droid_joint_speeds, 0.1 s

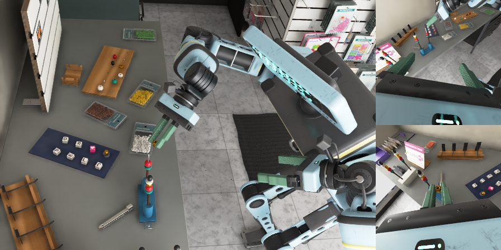R joints 138 27 -76 103 -114 67 48, 622 -2 1008, 68 46 -58, 56 -83 -1, 14. L joints 114 62 -15 142 102 -84 17, 378 191 1072, 60 -62 -50, -79 -53 -30, 110. Torso joints 233. Base. Camera 830 684 1832, -27 -64 -72, -95 28 11

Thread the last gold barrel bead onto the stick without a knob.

[-0.03, -0.15, -0.02, -0.24, -0.03, -0.06, -0.09, 0.92, 0.01, 0.00, 0.00, 0.00, 0.00, 0.00, 0.01, 0.00, 0.000, 0.000, 0.000, 0.00]
